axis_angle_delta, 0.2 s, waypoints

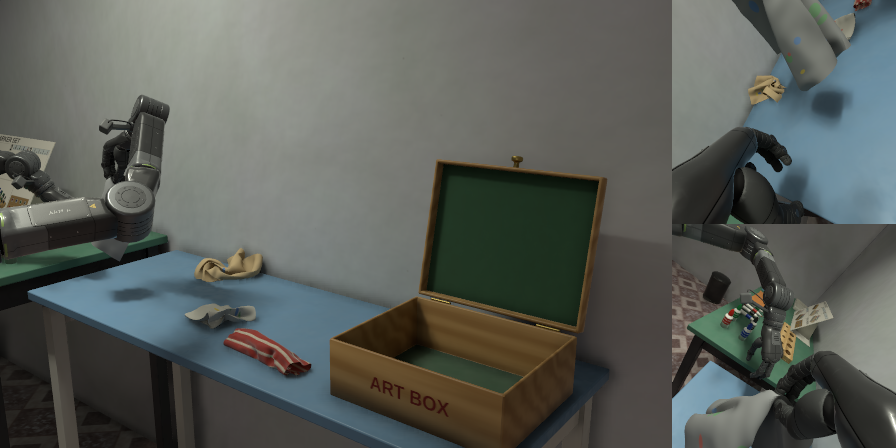R 546 -30 298, 1 21 -98, 3 98 21, 0, tips 18 47 121, 23 59 125, 6 57 124, -10 43 56, -22 42 51. L 522 172 123, 0 0 -100, -70 71 0, 43, tips 15 -18 124, 24 -76 125, 6 -76 126, -10 -40 66, -21 -39 59. Base. Camera -429 -1534 615, 75 62 -25, 64 -77 -1

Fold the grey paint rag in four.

right position: 0.0 0.2 0.0; rotation: -1.00 -0.03 0.05 0.1; thumb: 0.0 1.0 -0.4; index: -0.1 -0.9 -0.3; middle: 0.0 -0.7 -0.3; ring: 0.0 0.0 0.0; little: 0.1 -0.1 0.0
left position: 0.0 0.2 0.0; rotation: -1.00 0.01 0.00 0.1; gripper: 4.3; thumb: 0.0 0.0 0.0; index: 0.0 0.0 0.0; middle: 0.0 0.1 0.0; ring: 0.0 0.0 0.0; little: 0.0 0.0 0.0
base: 0.0 -2.0 0.0
